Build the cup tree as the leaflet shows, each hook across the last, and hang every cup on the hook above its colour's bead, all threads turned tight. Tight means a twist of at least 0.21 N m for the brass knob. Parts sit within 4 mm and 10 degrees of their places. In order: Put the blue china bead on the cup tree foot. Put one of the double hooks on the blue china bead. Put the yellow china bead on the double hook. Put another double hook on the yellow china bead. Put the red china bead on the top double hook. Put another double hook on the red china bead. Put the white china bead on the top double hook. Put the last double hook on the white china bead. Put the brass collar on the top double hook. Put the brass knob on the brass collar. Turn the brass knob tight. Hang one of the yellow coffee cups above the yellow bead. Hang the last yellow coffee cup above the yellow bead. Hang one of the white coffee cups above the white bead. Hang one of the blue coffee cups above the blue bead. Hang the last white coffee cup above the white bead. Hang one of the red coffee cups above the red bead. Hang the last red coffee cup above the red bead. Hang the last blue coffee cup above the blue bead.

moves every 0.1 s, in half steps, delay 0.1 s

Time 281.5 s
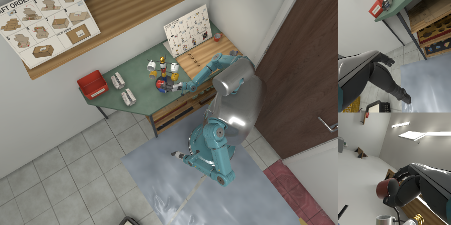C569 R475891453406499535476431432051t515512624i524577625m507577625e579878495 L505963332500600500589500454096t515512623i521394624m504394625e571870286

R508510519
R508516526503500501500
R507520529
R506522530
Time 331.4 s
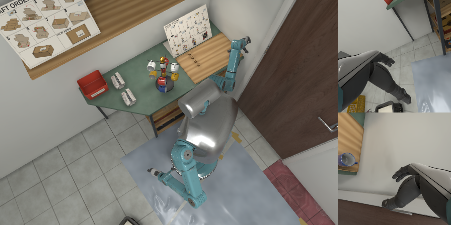C569 R634888532555583496518493598069t515505624i524589625m506589625e591885451 L460963301500600500590500456096t515512623i521394624m504394625e527870256

R455576559496482534500
R457578558497482536500
R459578554497482536500
R463578552499482534500
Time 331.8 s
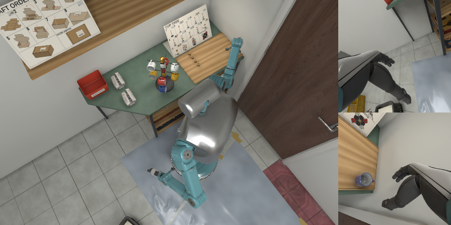C569 R624905544533594498506500600069t515505624i524589625m506589625e589883457 L460963301500600500590500456096t515512623i521394624m504394625e527870256

R468576546499484534500
R471574539499484534500
R480564528498486530500
R488554518500490524500
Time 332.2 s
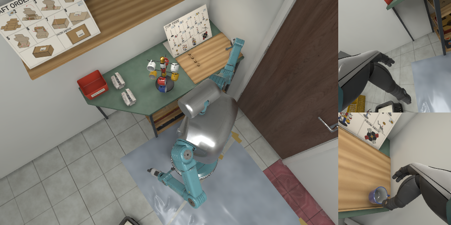C569 R617920552510599499495501600069t515505624i524589625m506589625e589878463 L460963301500600500590500456096t515512623i521394624m504394625e527870256

R494538509502492518500
R498524504502496513500
R501512502
hold
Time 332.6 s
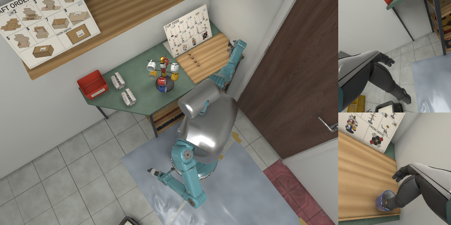C569 R616926554500600500491500600069t515505624i524589625m506589625e590876466 L460963301500600500590500456096t515512623i521394624m504394625e527870256

hold
R500500500500498500500
hold
R500498500500500500500
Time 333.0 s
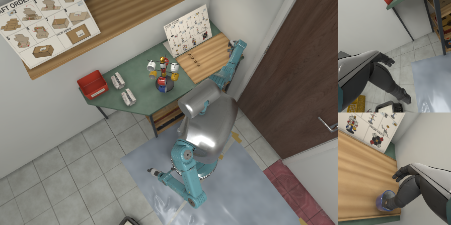C569 R616926554500600500490500600069t515505624i524589625m506589625e590875466 L460963301500600500590500456096t515512623i521394624m504394625e527870256

hold
hold
R516504494500502500500
R529506490500506500500
